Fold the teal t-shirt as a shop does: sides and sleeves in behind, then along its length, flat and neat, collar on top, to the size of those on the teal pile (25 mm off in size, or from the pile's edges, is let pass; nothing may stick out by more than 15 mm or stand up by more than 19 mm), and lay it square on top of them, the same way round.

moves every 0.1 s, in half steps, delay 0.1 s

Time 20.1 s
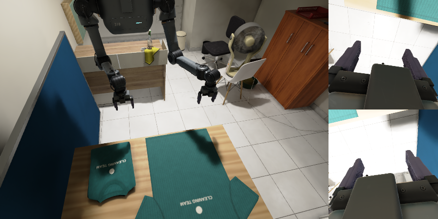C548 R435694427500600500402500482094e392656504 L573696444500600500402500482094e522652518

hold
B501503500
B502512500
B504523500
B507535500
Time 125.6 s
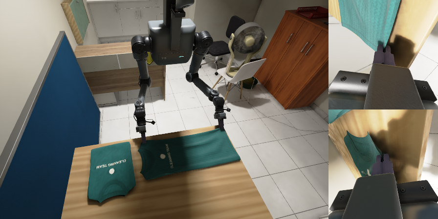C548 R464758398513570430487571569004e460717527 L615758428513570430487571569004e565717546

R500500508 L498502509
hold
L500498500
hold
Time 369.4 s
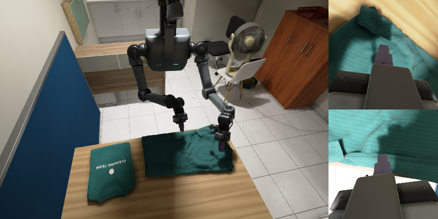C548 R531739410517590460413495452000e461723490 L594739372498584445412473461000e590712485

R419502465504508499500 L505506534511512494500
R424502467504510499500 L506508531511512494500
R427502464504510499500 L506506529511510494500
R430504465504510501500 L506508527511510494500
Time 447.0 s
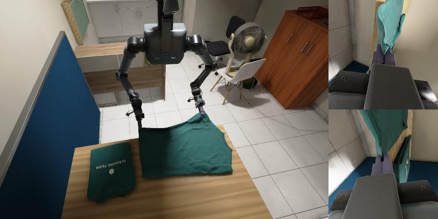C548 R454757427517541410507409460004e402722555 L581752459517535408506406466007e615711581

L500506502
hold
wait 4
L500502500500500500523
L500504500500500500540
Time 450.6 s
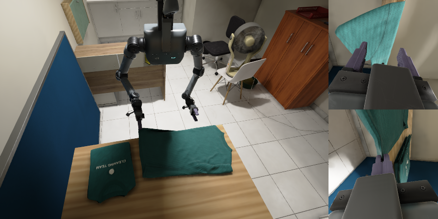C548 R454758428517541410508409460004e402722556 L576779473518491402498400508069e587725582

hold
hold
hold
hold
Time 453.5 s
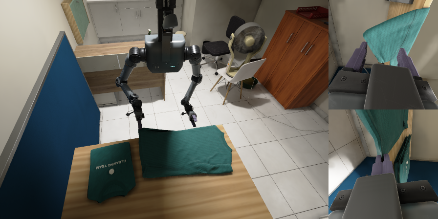C548 R454758428517541410508409460004e398742555 L576803473518492402498400508069e586748581

Re492536491 L500538500e500540500
Re494536489 L500534500e504538501
R500500500e494536489 L500530502e507536503
Re494530489 L500524500e505532503
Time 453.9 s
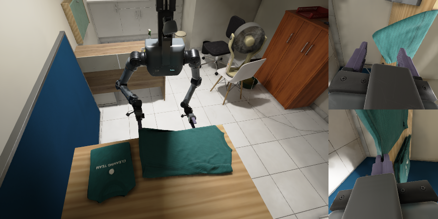C548 R454758428517541410507409460004e396749553 L576811473518492402498400508069e587757581

Re496522491 L500522500e502526500
Re497516495 L500516500e500518498
L500512500498500500500e498512498
R500502500
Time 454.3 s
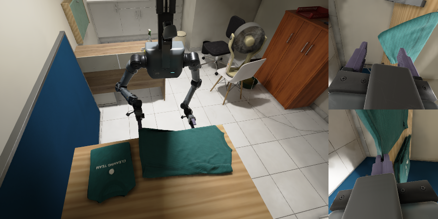C548 R454758428517541410507409460004e395755551 L576816473518492402498400508069e588762581

hold
hold
hold
hold
L499502496
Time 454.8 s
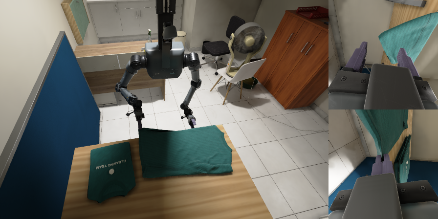C548 R454758428517541410507409460004e395755551 L576817473518491402498400509069e587763581

L500502492498500498503
L501502485494500499500
L500502482492500500500
L499502474489500498500
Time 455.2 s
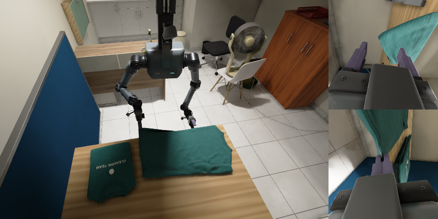C548 R454758428517541410507409460004e395755551 L576817471518488402498401512069e585764579

L498502468487500497505
L499502465485500497500
L499502464485500497500
L497502464485498497500
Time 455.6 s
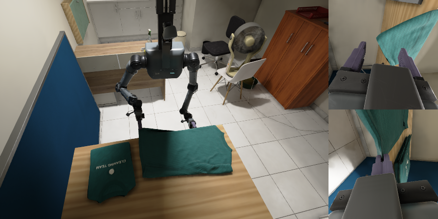C548 R454758428517541410507409460004e395755551 L576817464517477404496403522074e577767571

L497500464483498497500
L496500462483500495500
L496498462485500495500
L492496463485500497500
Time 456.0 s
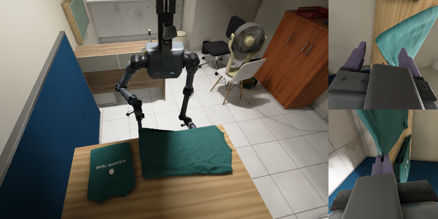C548 R454758428517541410507409460004e395755551 L575817456517464408493407535074e563769554

L491496465485500497500
L491492465485500497500
L495488464485500497500
L499486465485500497500
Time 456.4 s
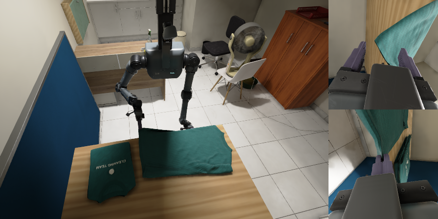C548 R454758428517541410507409460004e395755551 L573816448516453413491412546074e557766537

L503484467489500498500
L507482466494500499500e509496486
L506480468e504502501
L505480474e497502507
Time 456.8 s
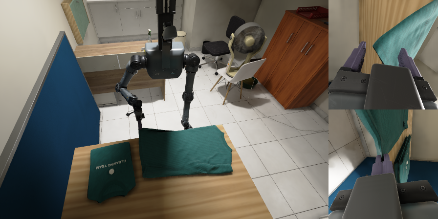C548 R454758428517541410507409460004e395755551 L574812440516447417490415552074e559763528

L504478479e497504513
L502480487e496506519
L501482496e497508523
L498488502e498508519
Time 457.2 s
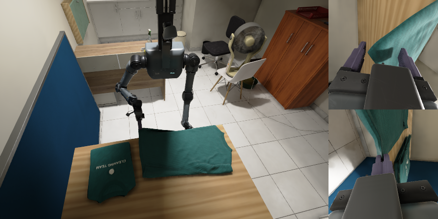C548 R454758428517541410507409460004e395755551 L574807436516447417490415552074e559764531

L498490502e498504513
Le499502506
hold
hold
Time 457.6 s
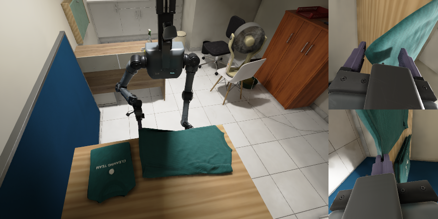C548 R454758428517541410507409460004e395755551 L574806437516447417490415552074e558765534

hold
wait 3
L505500497
L509502496
L509498496
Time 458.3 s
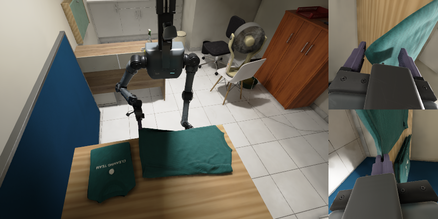C548 R454758428517541410507409460004e395755551 L575806436516447417490415552074e559765533

L507494494500502500495
L504494497
L502494502
hold
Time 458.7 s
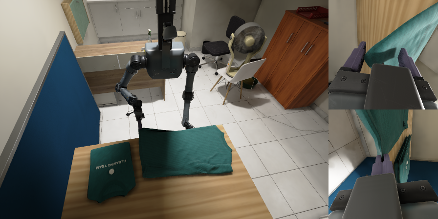C548 R454758428517541410507409460004e395755551 L576805435515447417491415552074e560765534

L498500502
L498502502
L498504502
L499504504500500500495
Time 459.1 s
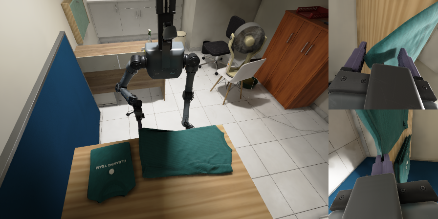C548 R454758428517541410507409460004e395755551 L576804436515447417490415552068e560766535

L500502502
L500504502500500500495
L500504502
L498504502500500500495
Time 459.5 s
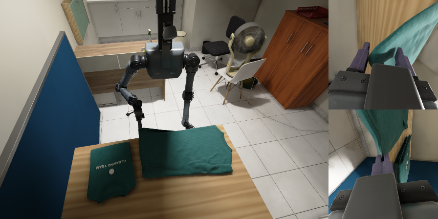C548 R454758428517541410507409460004e395755551 L576805436515447417491415552058e560765534

L498504502
L500504502500500500495
L500504502
L500502502500500500495
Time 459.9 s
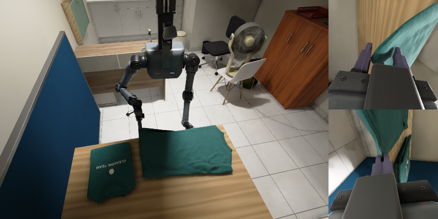C548 R454758428517541410507409460004e395755551 L576806437515447417491415552049e559765534

L498502502
L498504502500500500495
L498504502
L500504502500500500495
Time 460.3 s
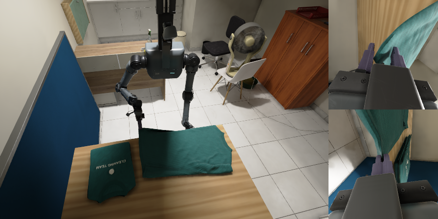C548 R454758428517541410507409460004e395755551 L576807438515447417490415552039e559765533

L500502502
L500500502500500500495
hold
L500500500500500500495
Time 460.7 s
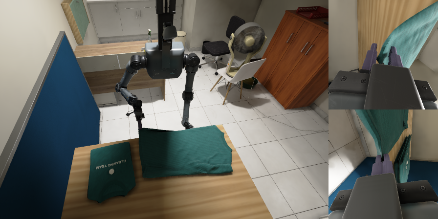C548 R454758428517541410507409460004e395755551 L576807438515447417491415552029e559765533

hold
L500500500500500500495
hold
L500500500500500500495
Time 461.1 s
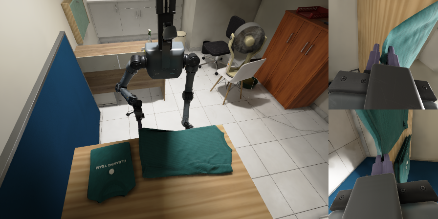C548 R454758428517541410507409460004e395755551 L576807438515447417491415552019e559765533

hold
L500500500500500500496
hold
L500500500500500500497
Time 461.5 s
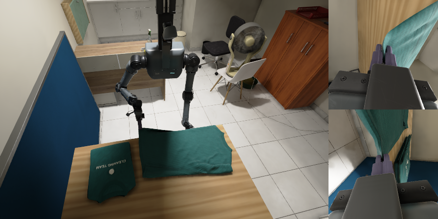C548 R454758428517541410507409460004e395755551 L576807438515447417491415552010e559765533

hold
hold
hold
L500500500500500500497
hold
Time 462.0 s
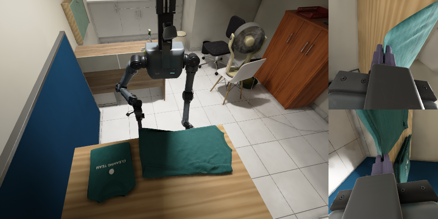C548 R454758428517541410507409460004e395755551 L576807438515447417491415552007e559765533

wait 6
R500502500500500500526
R500504500500500500540
R499504504500500500540
R497504507500500500540
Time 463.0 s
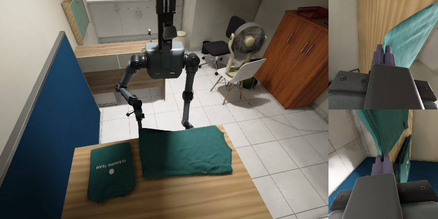C548 R454758428517541410507409460006e395755551 L576807438515447417491415552007e559765533

R498502509498500500536
R498502509496500499522
R499502515493500497500
R498502519491500498513
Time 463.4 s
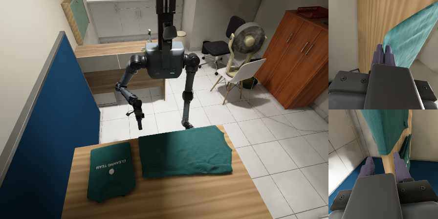C548 R453759429517539410507408461044e395755553 L576807438515447417491415552007e559765533

R495506526489500498500
R494508530485500497500
R495510527483500497500
R496512521483502497503
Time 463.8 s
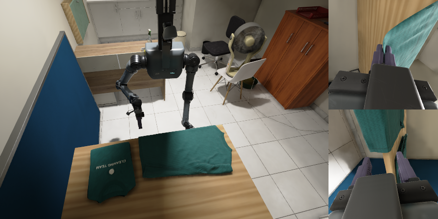C548 R452760435518531407506405470057e395754562 L576807438515447417491415552007e559765533

R497512513481502496500 L500500500
R499512504479500496500
R500514500479500496500
R500518500478500494500
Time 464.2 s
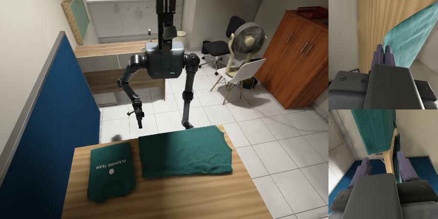C548 R452763438518517403503401484060e397754569 L576807438515447417491415552007e559765533

R500520498476500495500
R502522498476500495500
R501524496476500495500
R501526496476500495500
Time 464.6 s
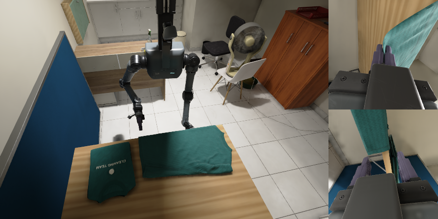C548 R452767438518499402500400501060e402756571 L576807438515447417491415552007e559765533

R501528494477500497500
R502530491477500497500
R502532489476500495500
R502532487476500495500
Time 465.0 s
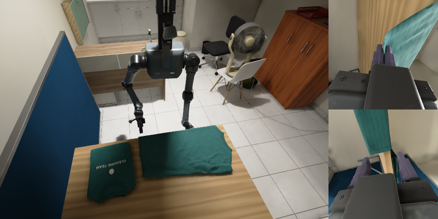C548 R452773436518480404497402519060e408760568 L576807438515447417491415552007e559765533

R503532485479500496500
R503532483481500496500
R501528485483500495500
R502522487487500497500
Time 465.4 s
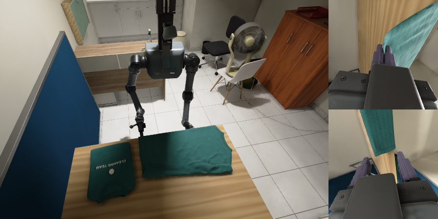C548 R453781433517464408494407536060e417765561 L576807438515447417491415552007e559765533

R502516489492500500500
R501510494494500499500
hold
hold
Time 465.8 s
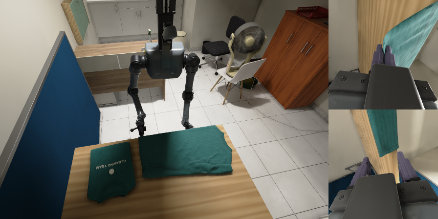C548 R453785431517456412492410543060e423767555 L576807438515447417491415552007e559765533

hold
hold
R501498496
R500496490498500500503
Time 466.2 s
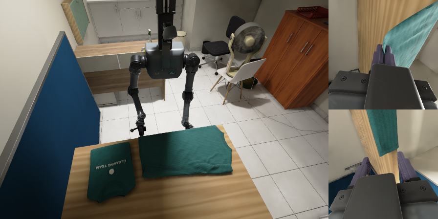C548 R453785431516456412492410543060e423767555 L576807438515447417491415552007e559765533

R500492482496500499500
R499490476494500499507
R500486471491500498500
R502484471491500498503
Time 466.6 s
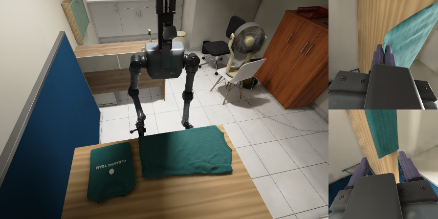C548 R453783427516452414492412547067e425768551 L576807438515447417491415552007e559765533

R502482471492500500500
R502484471494500499500
R504482471496500499500
R506480470
